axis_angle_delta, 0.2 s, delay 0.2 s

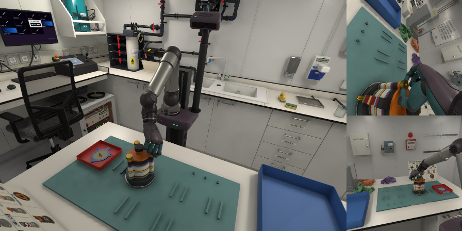R 614 170 164, 30 -16 -94, 48 88 0, 10, tips 17 29 106, 18 64 108, 7 44 73, -10 41 65, -21 39 58. Base. Camera 1087 473 661, -81 -35 -47, -43 90 6

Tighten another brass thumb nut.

position: -0.1 -0.1 0.0; rotation: -0.01 0.01 -1.00 11.7; gripper: 0.0; thumb: 0.4 2.5 -1.5; index: 0.6 -2.7 -1.8; middle: 0.0 0.0 -0.4; ring: 0.0 0.0 -0.4; little: 0.1 0.0 -0.3
